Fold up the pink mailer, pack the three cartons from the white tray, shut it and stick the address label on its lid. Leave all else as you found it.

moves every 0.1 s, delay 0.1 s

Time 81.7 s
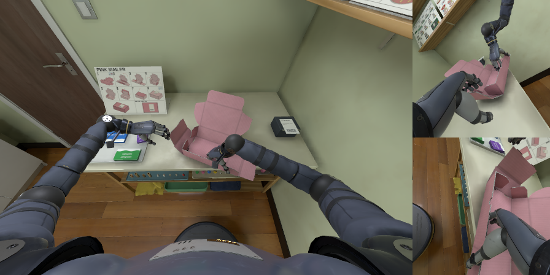C552 R517655328522596482427528562096t515488623i521605624m505610626r488607622l472603603e595608285 L447634352542590506410543489076t515498625i521407626m504407626r488407622l473407608e391601274 E500552

R506468500500506503500t500490495i500510494m499507494r500509494l500509494 L553492514500510515500e528490541
R511481502501512506500t500484491i500517489m499514489r500514491l499517486 L554494514500509515500l499497499
R514492502502515507500t501481487i500521487m500516488r500516489l497519483 L553498509500510514500
R515497501502517508500t503486489i501515488r500510492 L551503501501511512500
R516500501502518509500t502493493i501508492m500508494r500508493 L549510491501512510500
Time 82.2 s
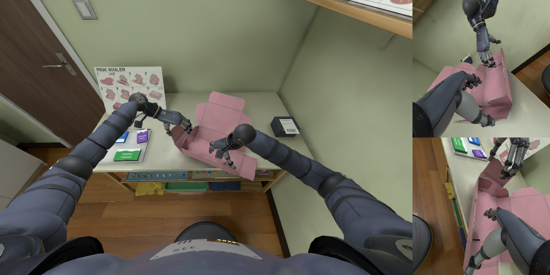C552 R520641329512598481436522574096t515472614i521620616m504621615r488621613l471618591e600605284 L472631359518598499402518506088t515505624i521402626m504402625r488401621l472403606e406595295 E500552

R516501501503520509500t500498497i500503496r500505495 L547515483501514508500
R517502501503521509500t497500499 L546519479502515507500
R518503501503521510500t498500500 L545520479502514507500
R518503501503520510500 L532514485501510505500
R517503501503520510500 L513505493
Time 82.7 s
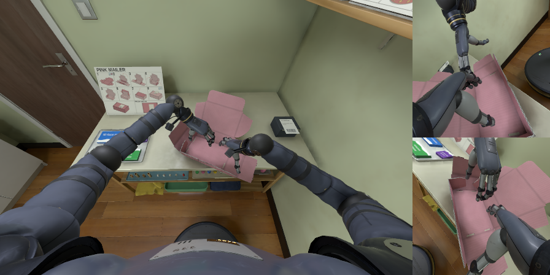C552 R529642330487598486466509593096t515465608i521628608m504629609r488629605l469624585e610608270 L498639351501600499405501531088t515505624i521402626m504402625r488401621l472402606e424596303 E500552

R516503501503521510500 L501501498
R516503501503521510500
R517503501503521509500e507503474
R517503500503521509500
R517504500503521510500
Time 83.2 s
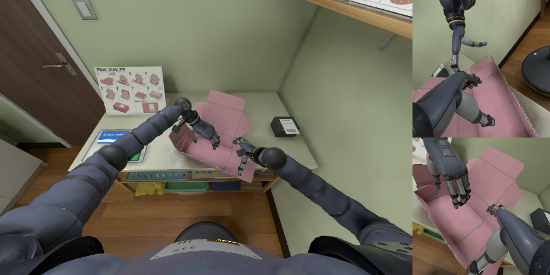C552 R538643331466594501504500600096t515465608i521628608m504629609r488629605l469624585e615610254 L501640349499600500406499535088t515505624i521402626m504402625r488401621l472402606e427597304 E500552

R516503500503520510500
R510502500502514507500
R504501500
R501501500500501500500
hold
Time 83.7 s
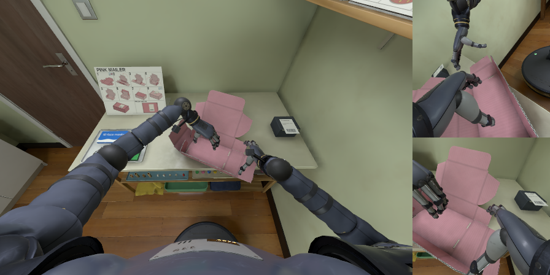C552 R544644332455588516532499595096t515465608i521628608m504629609r488629605l469624585e614613243 L501640349499600500406499535088t515505624i521402626m504402625r488401621l472402606e427597304 E500552

hold
L499515499500502500500
L497535497500505500500e504507496
L495545495500507500500
L493543493501506500500
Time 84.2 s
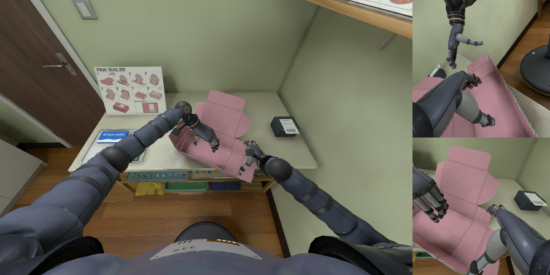C552 R544644332456588516532499595096t515465608i521628608m504629609r488629605l469624585e614613243 L500648349499600499407499538088t515505624i521402626m504402625r488401621l472402606e428598303 E500552

L493533488501504500500
L492519483
L492509482500499500500
L493504483500496500500
L496501485500494500500
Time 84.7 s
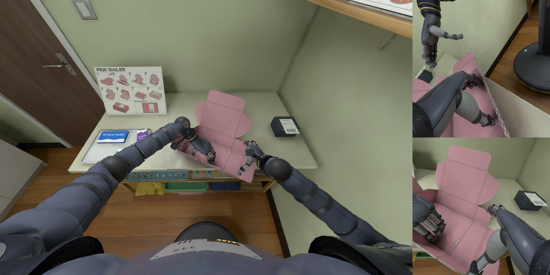C552 R544644332456588516532499595096t515465608i521628608m504629609r488629605l469624585e614613243 L496663342499600500410499543088t515505624i521402626m504402625r488401621l472402606e425604297 E500552

L499500486500492500500
R500500500 L500500486500490500500
L499500486500489500500
L499500486500489499500
L499500486500490499500
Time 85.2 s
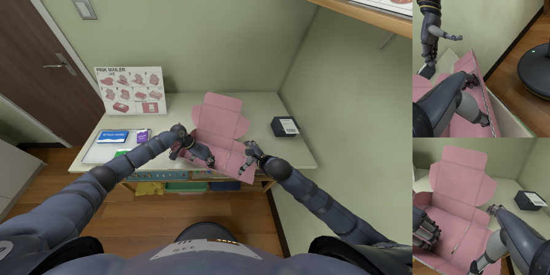C552 R544644332456588516532499595096t515465608i521628608m504629609r488629605l469624585e614613243 L495663334499600500404499528088t514505624i521402626m504402625r488401621l472402606e417608290 E500552

L500500486500490500500
L500500486500490500500t501500500
L500500486500489500500
L499500487500489500500t502500500
L497498506500493500500
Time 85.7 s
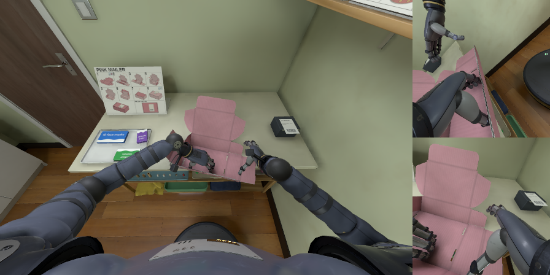C552 R544644332456588516532499595096t515465608i521628608m504629609r488629605l469624585e614613243 L495663326499600500400499508087t514504624i521402626m504402625r488401621l472402606e410611282 E500552

L496495532500497500500t502501500
L490495547499498500500t500501500
L482498548499497500500t499500500
L484499533
L492499513501499500500
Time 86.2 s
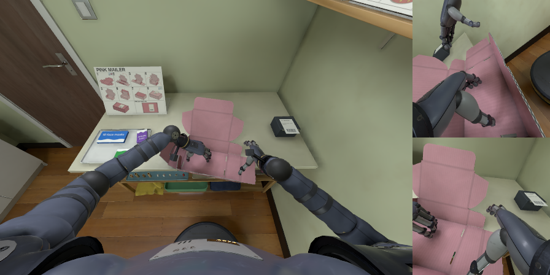C552 R544644332456588516532499595096t515465608i521628608m504629609r488629605l469624585e613613243 L490662342499600499400499499088t516505624i521402626m504402625r488401621l472402606e413608287 E500552

hold
hold
R500504490501506500500t500499499i500501500r500501500l500501499 L504501499500505500500
R499508479502512500500 L508502499500510500500
R498510476502512501500 L510501499500512500500
